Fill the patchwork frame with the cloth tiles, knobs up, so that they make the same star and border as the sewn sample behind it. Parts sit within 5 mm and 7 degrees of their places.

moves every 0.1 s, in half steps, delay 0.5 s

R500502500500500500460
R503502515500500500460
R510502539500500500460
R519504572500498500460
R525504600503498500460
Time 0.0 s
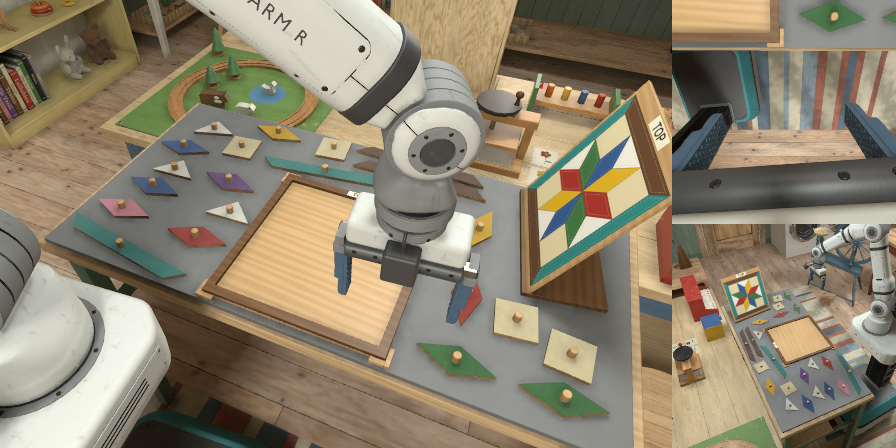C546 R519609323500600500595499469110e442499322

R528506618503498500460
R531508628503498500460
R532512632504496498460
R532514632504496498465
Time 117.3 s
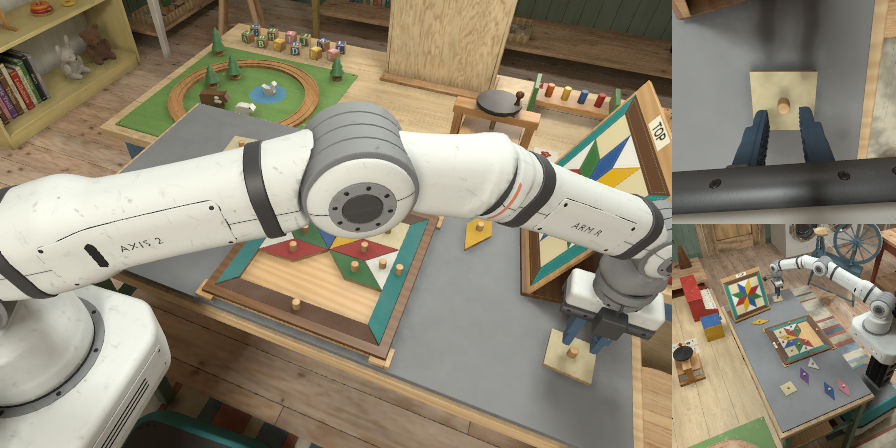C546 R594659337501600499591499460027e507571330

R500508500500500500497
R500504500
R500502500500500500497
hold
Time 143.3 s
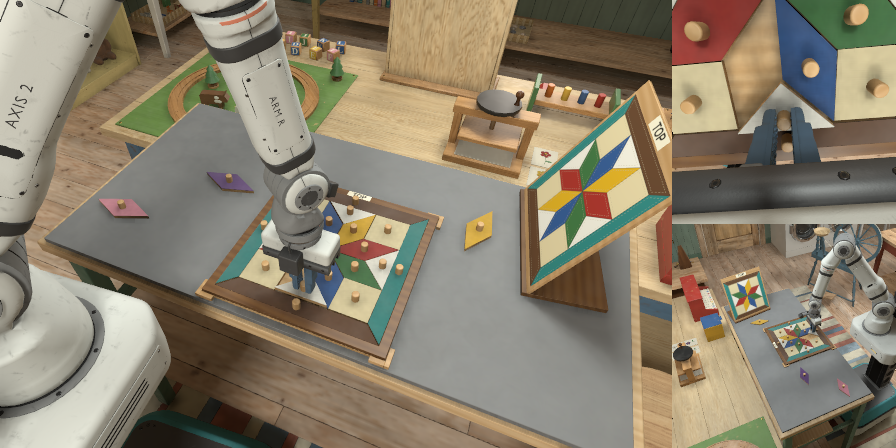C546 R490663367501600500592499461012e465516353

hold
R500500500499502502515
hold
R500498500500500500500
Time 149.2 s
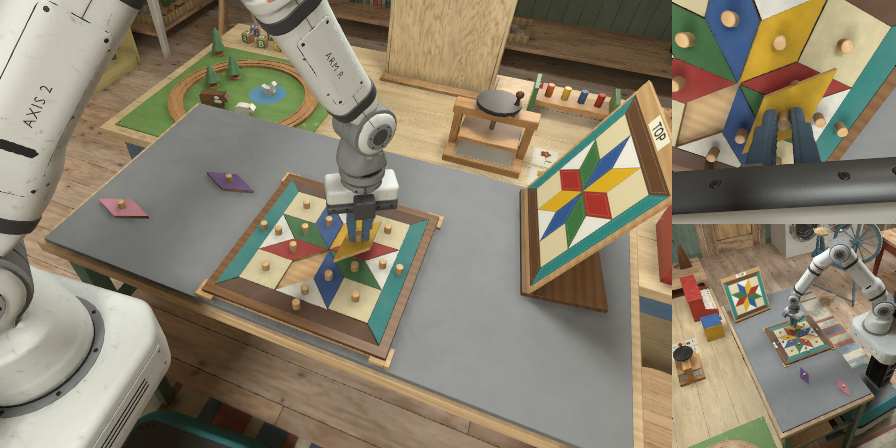C546 R507652384501600501599499510012e462516356

hold
hold
hold
hold
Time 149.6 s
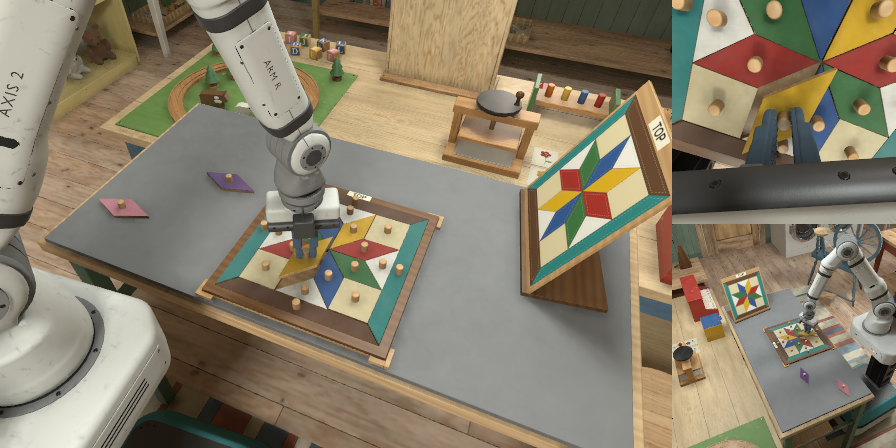C546 R489658379501600501600499507012e460515358

R502504504
R502506504
R502506504
R500508503
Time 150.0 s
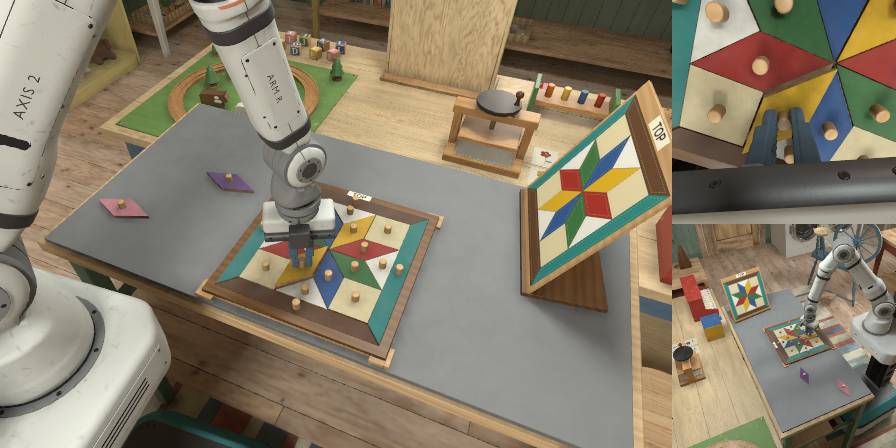C546 R489661379501600500600499507012e461517359

R500510500
R498514499
R498514499
R498510499
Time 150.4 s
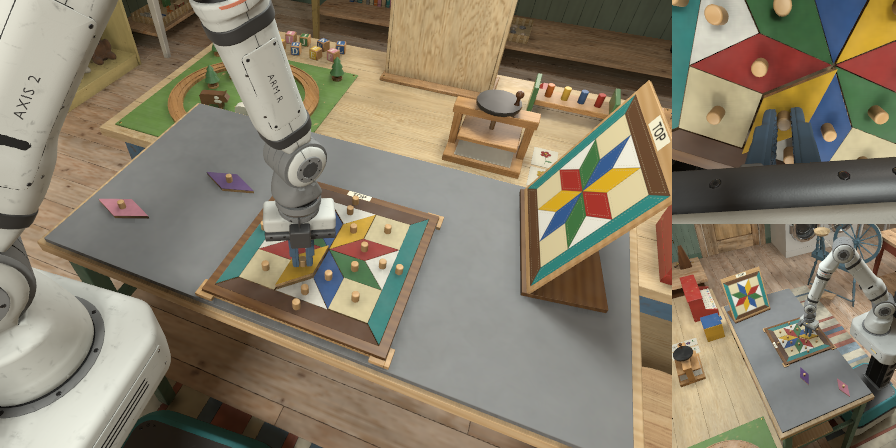C546 R489661380501600500600499507012e461517360

hold
hold
R500502500500500500515
R500500500
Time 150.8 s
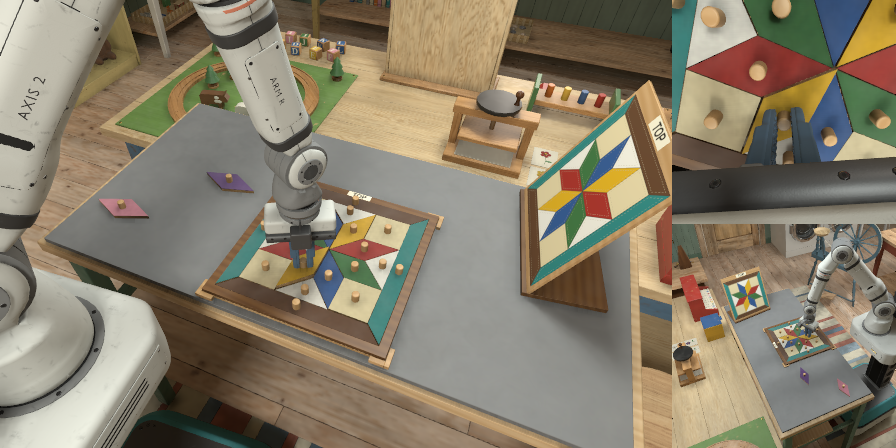C546 R489663380501600500600499507012e463519361

R500498500
R500494500
R500482500
R500464500
R500436500
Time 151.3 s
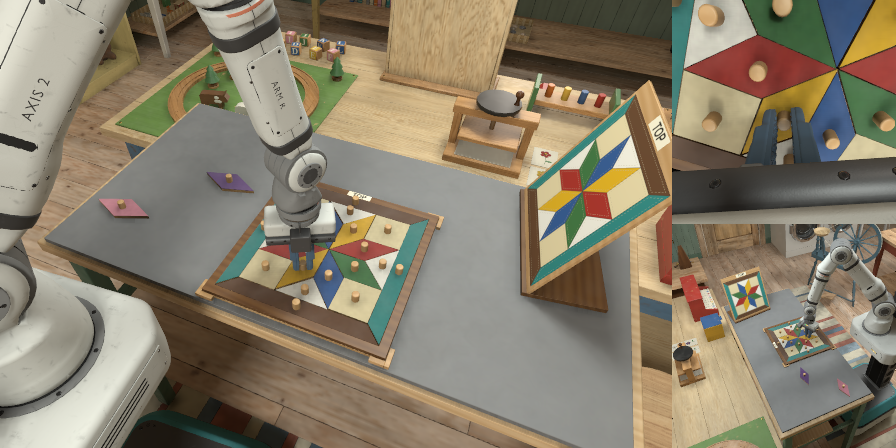C546 R489664380501600500600499507013e463519361

R500412500
R503392500
R504384501
R509384505
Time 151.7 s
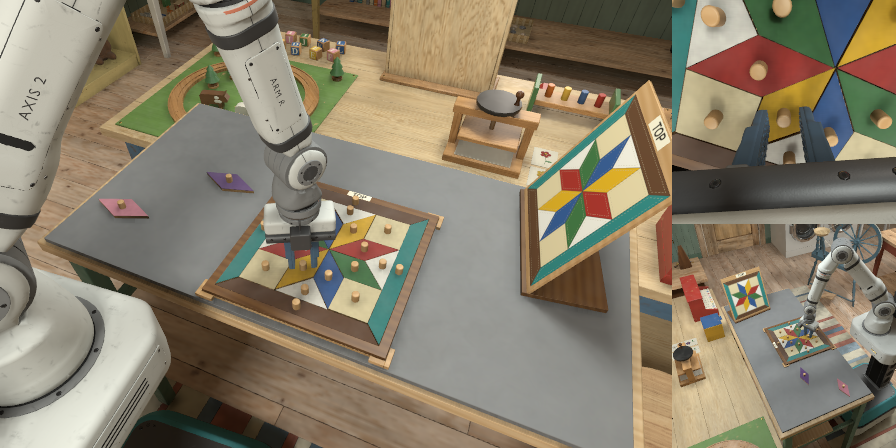C546 R489660380501600500600499507027e460516359

R513394506
R525420510
R534450515
R534480515
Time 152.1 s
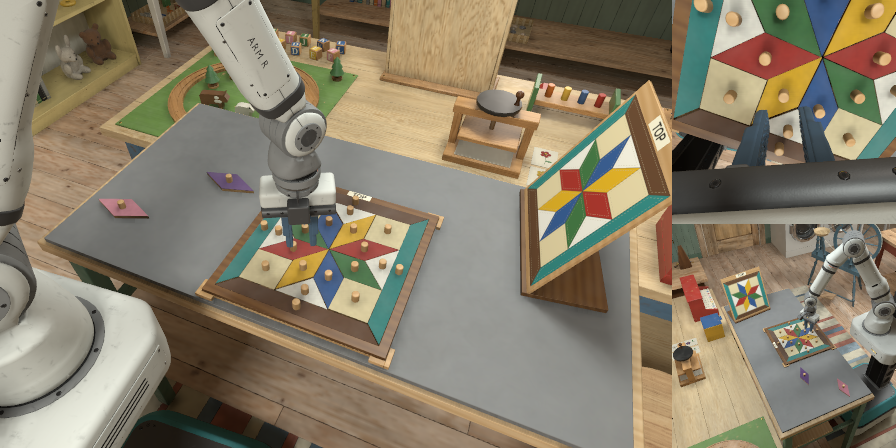C546 R489639380501600500600499507027e446505349

R527496511
R513502506
hold
R500504500
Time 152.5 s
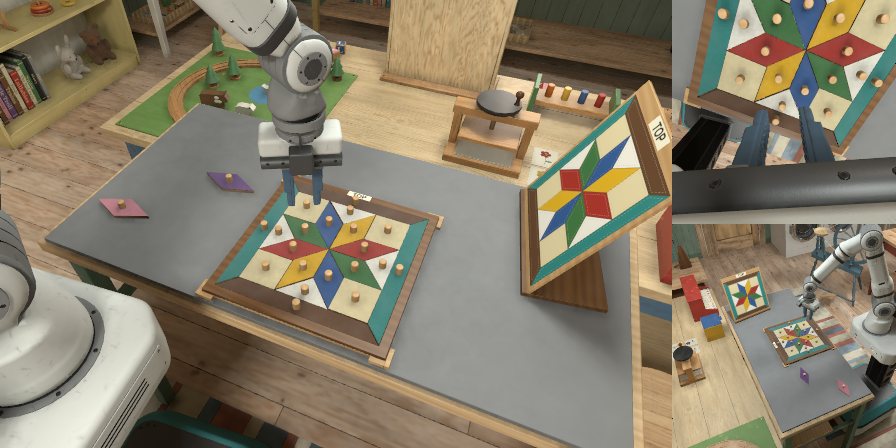C546 R494621381501600500600499507027e438500342

hold
hold
hold
hold
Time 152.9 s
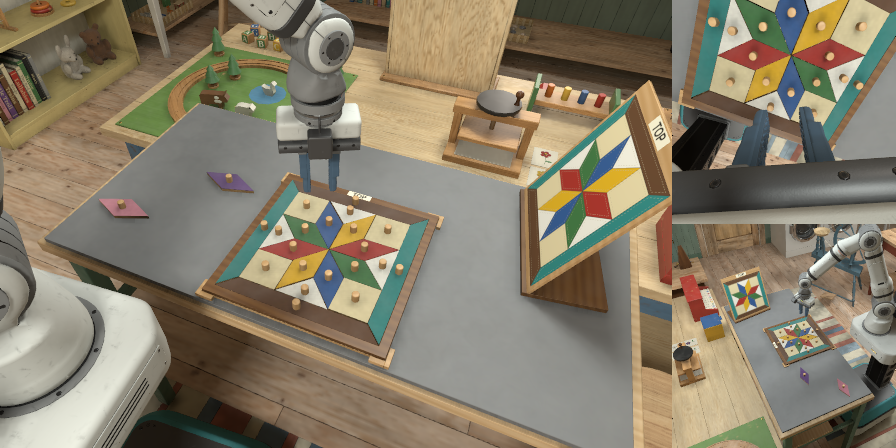C546 R497620383501600500600499507027e440501343

hold
hold
hold
hold
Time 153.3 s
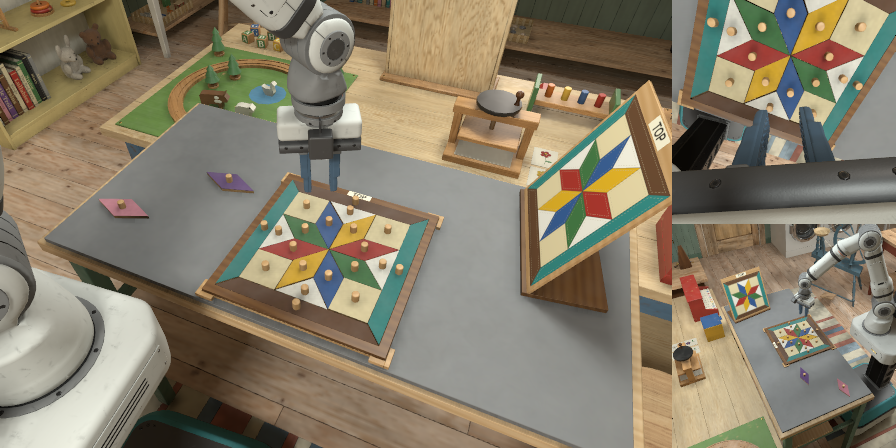C546 R497620383501600500600499507027e440501344

hold
hold
hold
hold
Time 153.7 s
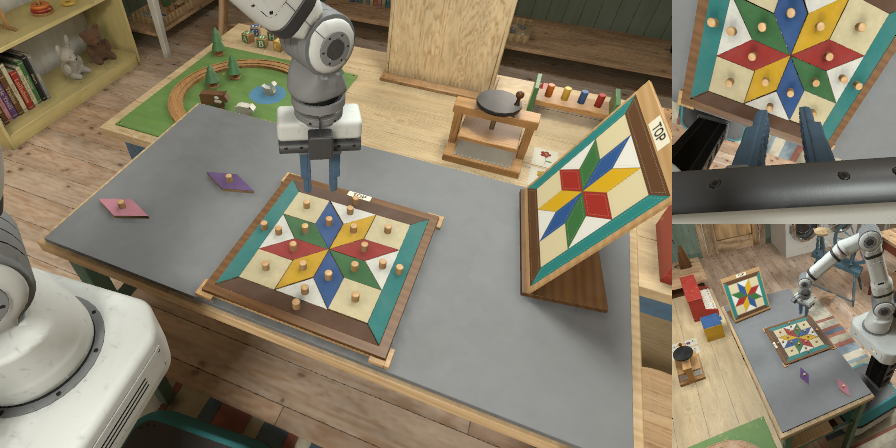C546 R497620383501600500600499507027e440501344

hold
hold
hold
hold
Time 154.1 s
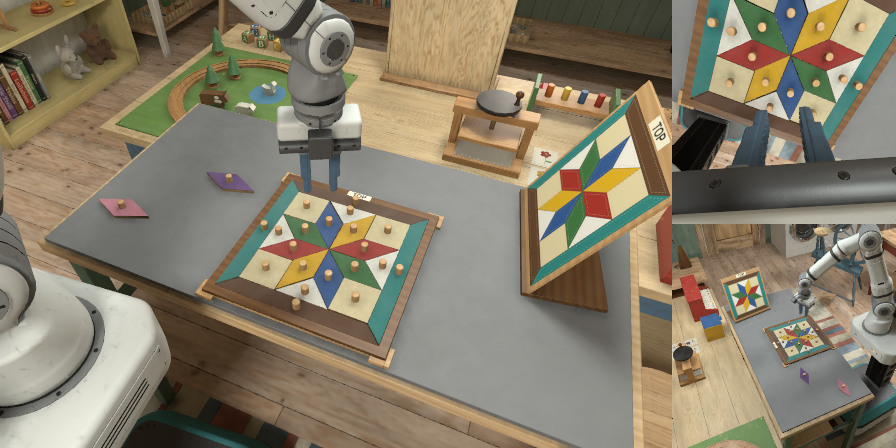C546 R497620383501600500600499507027e440501344

done
